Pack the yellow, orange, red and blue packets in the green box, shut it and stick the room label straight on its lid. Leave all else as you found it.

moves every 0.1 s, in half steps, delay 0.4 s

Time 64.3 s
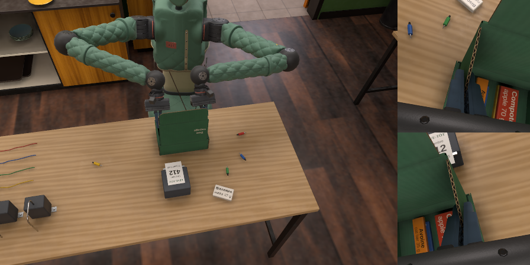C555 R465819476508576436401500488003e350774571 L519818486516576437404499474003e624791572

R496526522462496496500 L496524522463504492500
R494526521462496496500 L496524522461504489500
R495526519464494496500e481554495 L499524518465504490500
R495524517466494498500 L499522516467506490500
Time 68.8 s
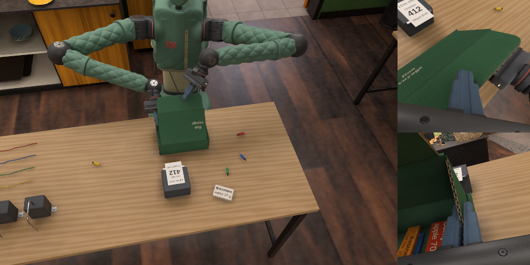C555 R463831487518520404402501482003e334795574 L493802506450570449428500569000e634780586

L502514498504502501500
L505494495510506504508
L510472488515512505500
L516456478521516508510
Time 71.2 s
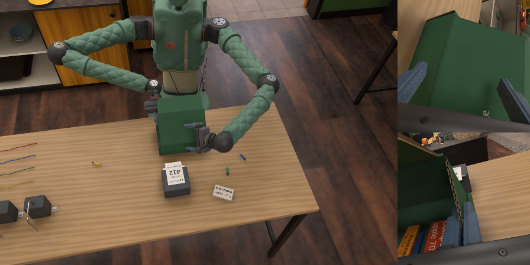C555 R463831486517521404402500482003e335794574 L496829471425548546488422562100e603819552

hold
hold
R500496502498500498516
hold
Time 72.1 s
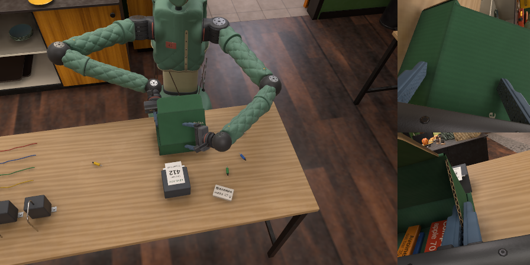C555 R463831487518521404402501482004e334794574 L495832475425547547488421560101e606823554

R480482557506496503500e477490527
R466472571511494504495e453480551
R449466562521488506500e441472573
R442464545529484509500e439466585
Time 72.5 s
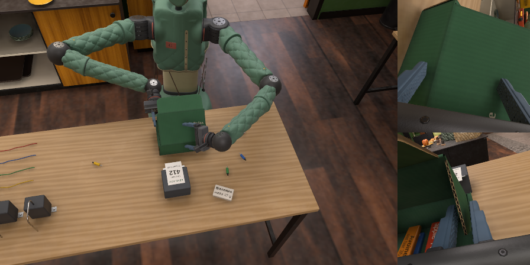C555 R462830488518521404402501482018e334795575 L495832475425547547488421560101e606823554

R450454534535482510496e454456579
R471444529537484510500e478446559
R502426525534486512497e511428530 L502498502
R527416521534490512500e538420504
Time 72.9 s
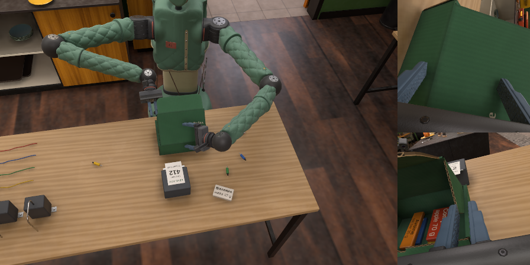C555 R456826500521529407403500478013e324789586 L495832475425547547488421560100e606822554

R555416520534492514497e563416478 L503498505496500499500
R576430519534492514500e582422457 L501500506492500499500
R594466518529496511500e593436441 L501500506490500498500
R604498518523498508500e601452432 L501502506488500498500
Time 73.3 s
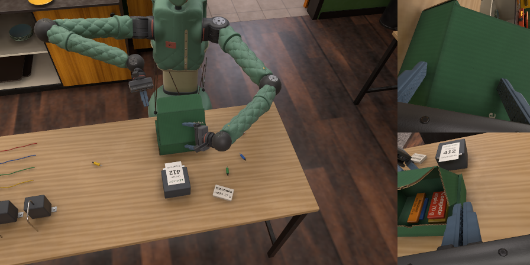C555 R449815506529553420406500466002e318777600 L495832475425547547488421560101e606822554

R607524516519500507500e602468428 L499502508486500498500
R603530514515500507500e599476430 L499502508486500498500
R583536512511500504500e581490441 L499500508488500498500
R557540512508500501500e556502455 L499500508490500498500
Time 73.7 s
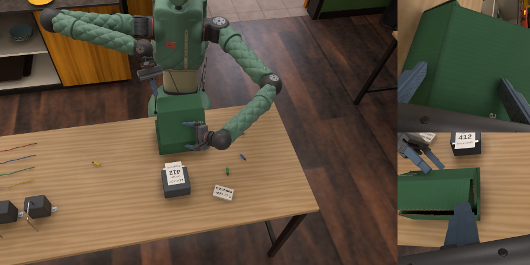C555 R463801510526572436408499461000e333760595 L495832476425549545488423563101e607822555

R527542511502500500500
R507540507496500497500
R497542504491500494500
R496542497487500494500
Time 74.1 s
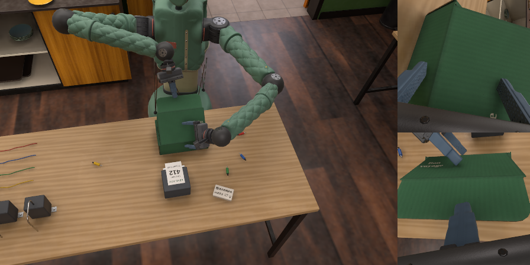C555 R484808512523581445408499461000e352753583 L495833477426554541487429569100e609821556

R500542490485500495500
R503542482483500493500e502530478
R504538476483500493500
R503530470483500493500
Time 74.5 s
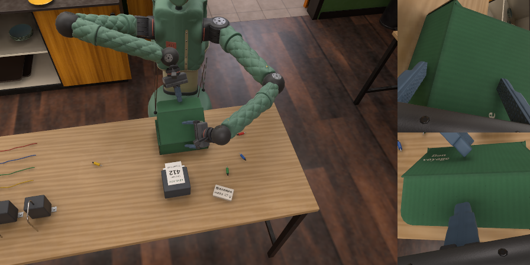C555 R488817514524579444408500461000e355755579 L495833477426555539486431571100e610820556

R504522466483500493500
R503516470487500496500 L497498506
R501514482492500497500 L497498508498502500500
R499516496 L496500510492502499500
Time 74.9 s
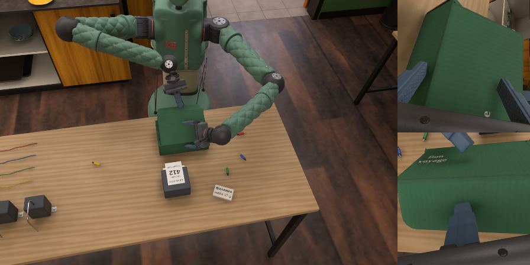C555 R489825510527571435408500461000e354759577 L495833477426555539486431571101e610820556

R497520506e504516489 L496502511488500498500
R497520508 L496502513484500497500
R497520508 L496502511483500495500
R497516504 L496504510485502495500
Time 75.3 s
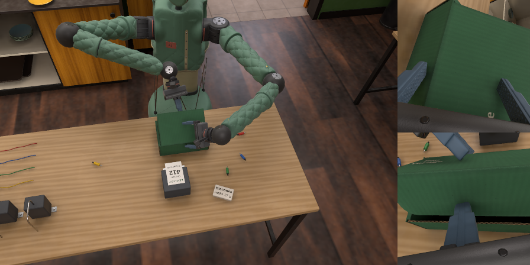C555 R490830505530565430408500461000e354765573 L495833477426556538486432572101e610820556

R498508502 L497504508486502498500
R498500502 L497504508488500498500
R496492511 L497504508490500498500
R494486525 L497504508488500498500
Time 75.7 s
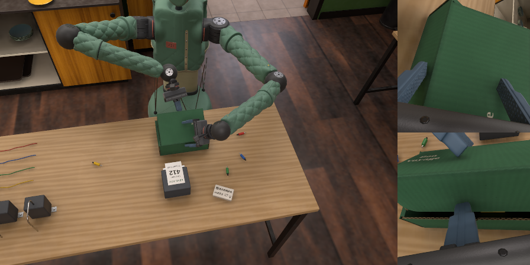C555 R489834506530564429408500461000e354767572 L495834478428561532484441579100e613819558

R490476545e490488512 L496506510483500495500
R488470561e486482520 L496508510477500494500
R489474555e487488516 L496508510474502496500
R491484539e495498507 L499510508472500495500
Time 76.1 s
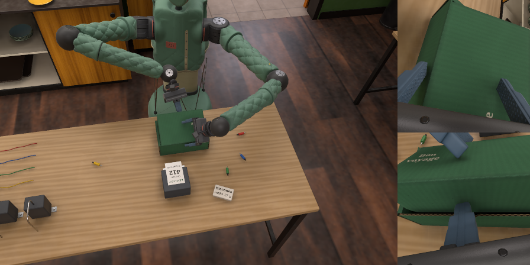C555 R489836508530564430408500461000e354767572 L494835479429565527484448584100e615818559

R495492517 L499510506473500493500
L499510506475500494500
L497510506474500496500
L499510506474500496500
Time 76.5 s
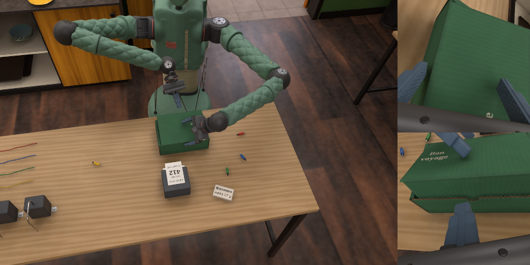C555 R487831518530564429408500461000e351763577 L494836480431570517483461590100e618817562

L499506506481500495500
L499504506487500496500e500498500
hold
hold
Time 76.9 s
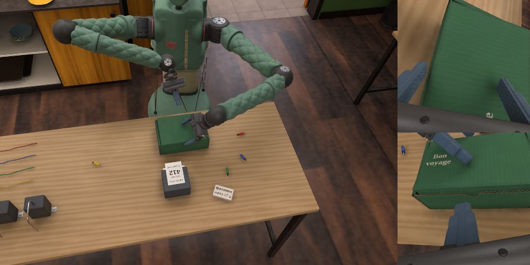C555 R487830520530564429408500461000e350763577 L494838481433574503481479596100e622816565

L498498502
hold
hold
R493496495497496504500 L496498511
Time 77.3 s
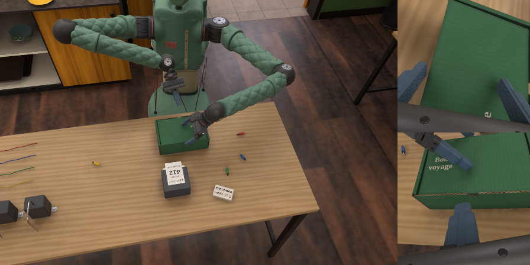C555 R487830520530564429408500461000e350763577 L494840482435576496481489598100e624814566

R484494485495490507500 L494498521
R472492471494484511500 L493498531
R462490459491478515500e469514517 L490498535
R458488448489472518500e464512520 L490498533
R456488448487470518500e466512521 L493498527
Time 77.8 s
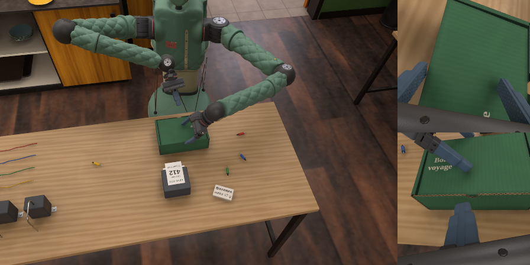C555 R486830519530564429409498459000e350763578 L494840483435576496481489598101e624814566

R454488446487470518500e470512519 L498486512502500500500
R454490448484472520500e473512518 L502472498504500501495
R454488446483472519500e477512514 L510456491504492501500
R457488444483472517510e482510511 L515452492502482502500
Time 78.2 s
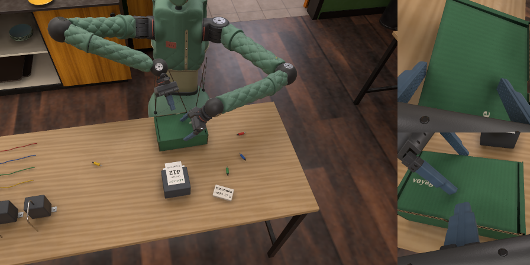C555 R479829509535563431418484445000e343764582 L492840489435576495481490598101e626814568

R459488442483472517509e487510506 L520460499496472501495
R462486439481472515514e492510501 L523476510492468501500
R464488437479472515500e496510497 L526484517490464500495
R468486436476472512511e501510492 L526486517490464500500e529470533
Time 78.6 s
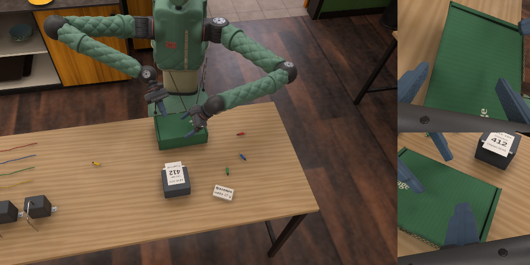C555 R469827497541560432435467432000e336765588 L494834488435576494477487596096e627812569

R471488434476474512500 L524486516490464500495
R469488432474474512505e503520482 L524484516490464500500
R475490435474476510500e500536476 L521486518490468500495
R479494435472476509504e497550469 L522486516490470500500
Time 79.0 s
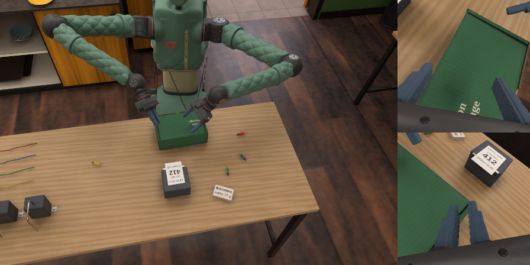C555 R462825484549556433454451426020e333766590 L498829490438574474454492589086e633806576

R489498443470478509500e498560463 L516490511494478499495
R494502450470480509507e500562462 L511494508496484499500
R503510458470480509500e505564460 L505494505498492500495
R514514464468482509500e509566459 L501496504
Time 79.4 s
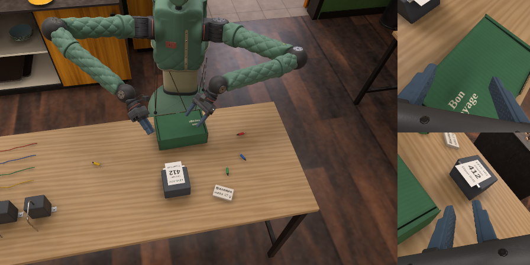C555 R456823469558547433473434430029e332770589 L503827493447571454434499575076e639799583

R523522470466484508500e514570456 L499498504500500500495
R531524475466484508500e514578456
R538526482466486506500e512596455 L500496502500500500495
R539528484468488507500e514610456
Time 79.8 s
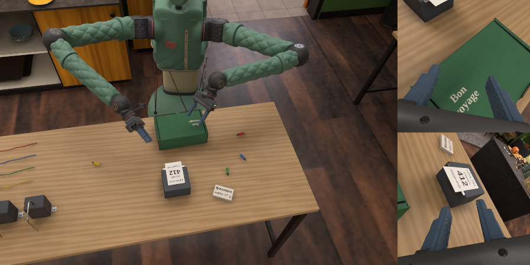C555 R456825458565537434487419443036e330781583 L505826494452570447426501568066e641797586

R546532481468490507500e525618451 L500498502500500500495
R551532476468492507500
R547524476475494504500 L500498502500500500495
R536514480486496502500
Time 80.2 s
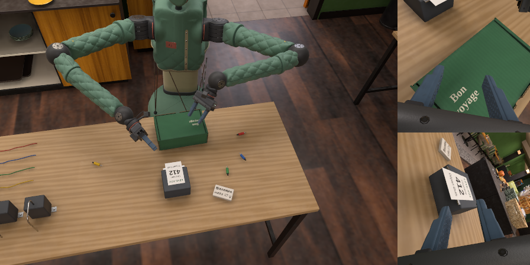C555 R462830453570524433498407463036e331798576 L505826494452570447426500568056e641797586

R520504489 L499494504500500500495
L499494504
R502496502 L499496504500500500495
hold
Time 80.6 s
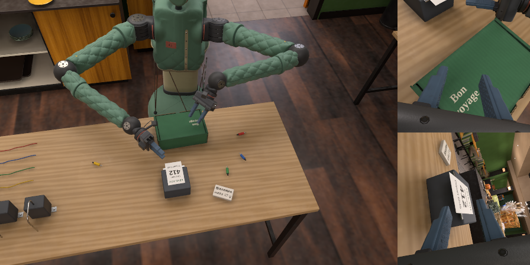C555 R472837447573515434504402482036e336820568 L505826494452570448426500568046e641797586

L500498500500500500495
hold
L498498502500500500495
R501498504 L500498502
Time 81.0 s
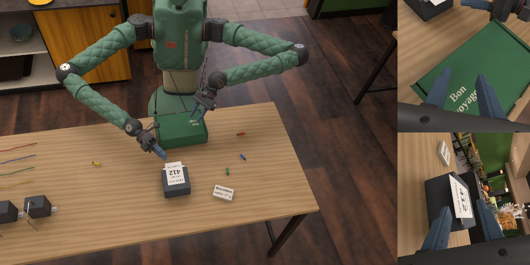C555 R474837446574514434504401483036e338823566 L505826494452570448426500568036e641796586

L500498500498500500495
hold
L500498502500500500495
hold
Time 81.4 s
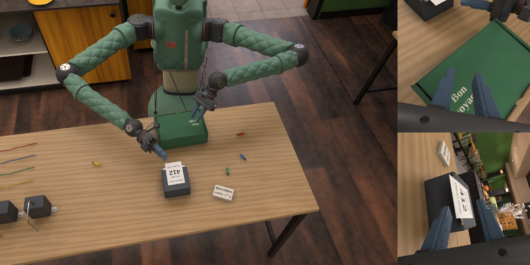C555 R474837446574514434504402483036e338823566 L505826494452571448426500568026e641797586

L499496504500500500495
hold
L500496502500500500497
hold
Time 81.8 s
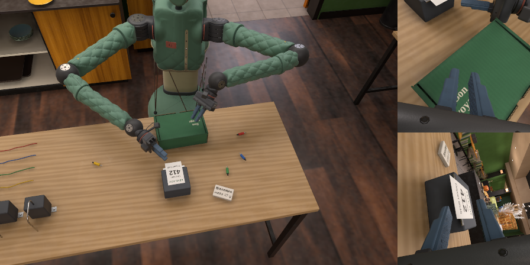C555 R474837446574514434503402483036e338823566 L506826494452570447426500568016e641797586

L498498502500500500497
R502500498500500500493
R507508493
R515514484500498500486
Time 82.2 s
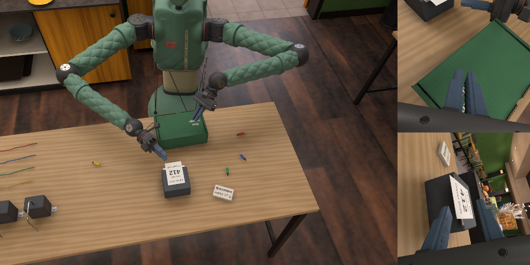C555 R474837446574514434503402483036e338823566 L506826494452570448426500568005e641797586

R522516479
R526512478500498500496
R523508482
R514502488
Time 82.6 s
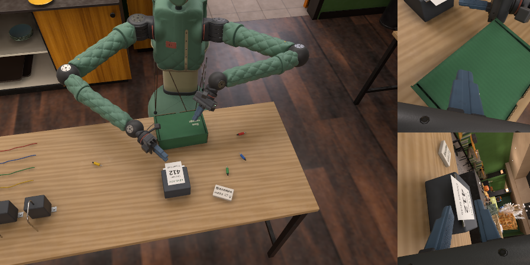C555 R475839445574514434504402483022e339824565 L506826494452570448426500568000e641797586

hold
hold
R497496504500500500482
hold
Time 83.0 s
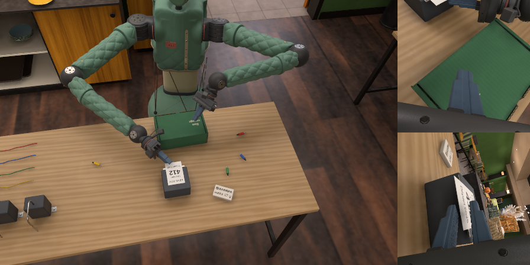C555 R480842440575514435504402483018e345823561 L506826494452570448426500568000e641797586

hold
hold
hold
R499492504
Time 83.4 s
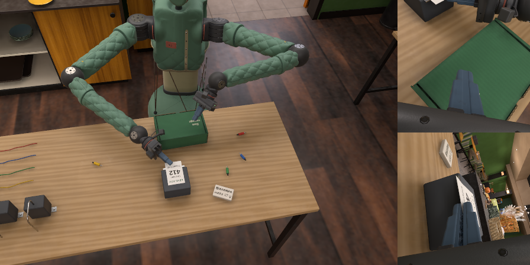C555 R481841440575514435504401483000e346823560 L506826494452570448426500568000e641797586

R499480506
R498460510
R498448514
R497440516
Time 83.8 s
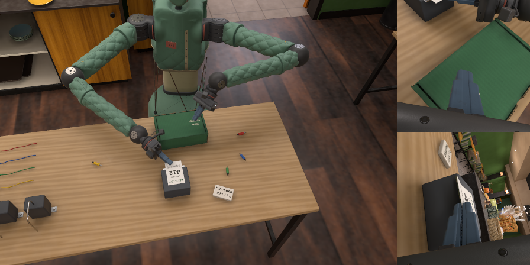C555 R481841440575514435504401484000e346824560 L506826494452570448426500568000e641797586

R498434522
R501434543498502498500
R503436565e477504516
R501454587498502498500e468526521
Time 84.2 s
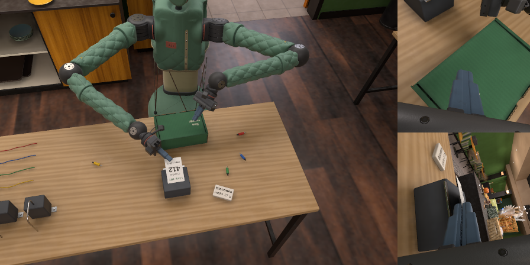C555 R480833441575514435504402483000e345817561 L506826494452570448426500568000e641797586

R503462602498502498500e466544523
R504480606498502498500e468558521
R506486607500502498500e472550520
R504490606502502498500e470532523
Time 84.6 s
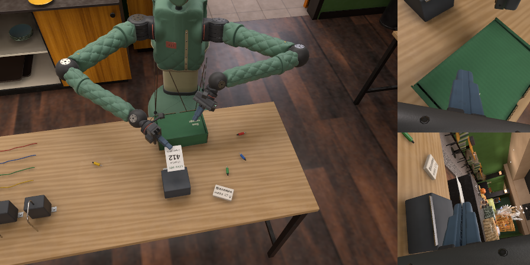C555 R480820451574513434503401484000e341813565 L506826494452570448426500568000e641797586

R504496610504502501500e472520524
R504504610505500505500e474506524
R505510604507498505500e476500522
R512526593504494503500e483516515
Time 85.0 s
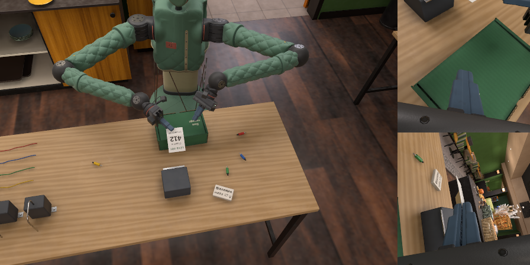C555 R481816473573512432501401484000e332823570 L506826494452570448426500568000e641797586

R519532580498492500500e493536507 Le493502491
R519534558494492499500e498544502 L500498502e493504491
R514524535494494499500 Le495504493
R509510518
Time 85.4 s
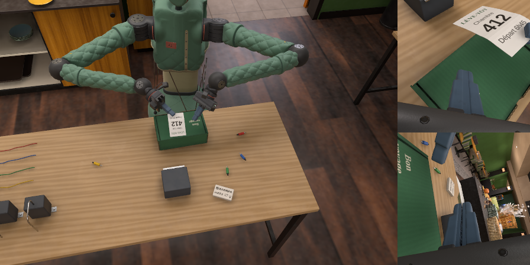C555 R482818496572517433504402480000e326825576 L506826494452570448426500568000e641798586

R503502507500498500500
R500496502500498500500
hold
R500500502 L498498502
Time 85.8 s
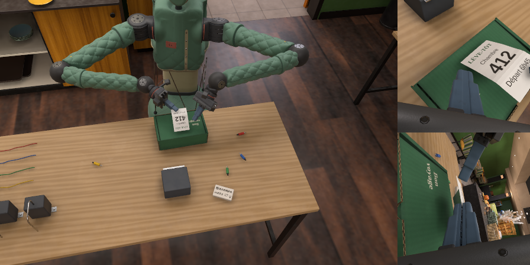C555 R485824506575514436504401483000e324831578 L506826494452570448426500568000e641797586

R500506502 L487500496
R498514502500498500500 L474502487
R498522502 L449508475500498498500
R497526504500498498500e504540501 L432514468500496498500
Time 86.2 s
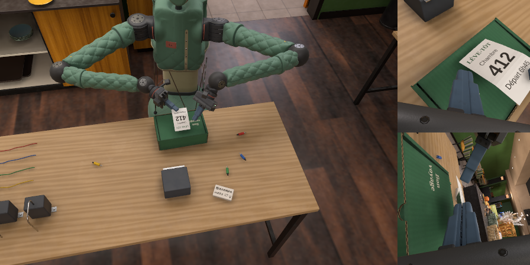C555 R485824506576514437504401483000e324832578 L506826494452570448426500568000e641797586

R497528506e502550502 L442528474
R497526508e501548504 L464540486e465514466
R501520508e504542503 L486538498e483516481
R501514508e504536503 L495526503
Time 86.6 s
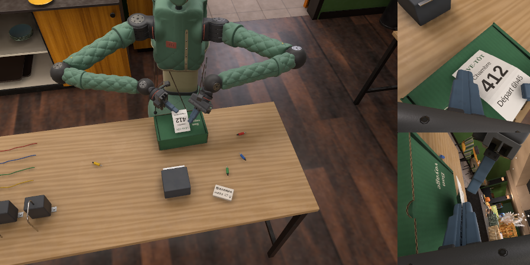C555 R485828506577514437504402483000e324834578 L498828490453571447426500567000e636796581

R501508506e504524501 L502520502
R499500504500500500512e504510499 L500514500
L500508502
hold
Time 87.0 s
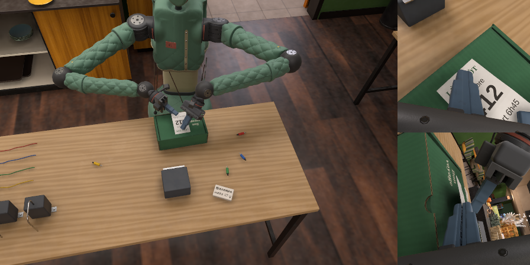C555 R485834507577514438504402483000e324843579 L492836487454571447425501566000e629797574

hold
R500498502
R498496514
R493494529
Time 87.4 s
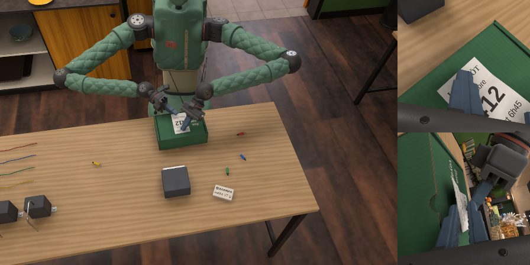C555 R485835508577514438504402483012e324846580 L491838487453570446425501566000e629798574

R482486546
R467476549
R444458541e451458550
R423442525498500500515e440438567 L500504502
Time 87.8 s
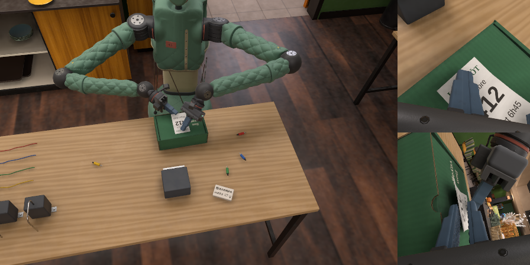C555 R484835509577514438504402483012e324846580 L491838487453570446425501566000e629798574

R409442509 L499494504
R403450498500498500532 L499486508
R405458488 L496484524
R413464487500500500515 L493488539
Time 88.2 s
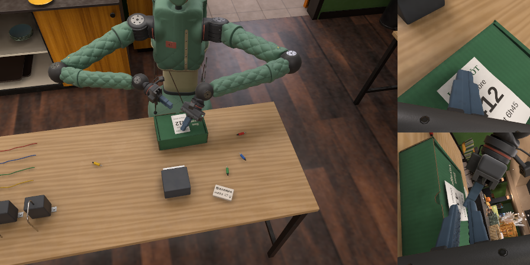C555 R475829518577514437504402483012e316842588 L491838487453570446425501566000e629798574

R435472489e473458552 L493496539e496504497
R459480493 L494506534e498506498
R484490497 L499514520e498504498
L501514508e499508496
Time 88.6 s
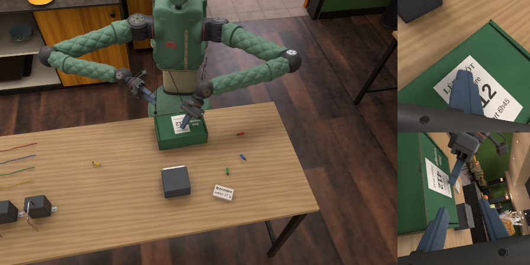C555 R455819516577513438503401483050e303829606 L491836490454571447425501566000e630798574

L501508504
hold
R502498502 L499494506502500500500
L498486512
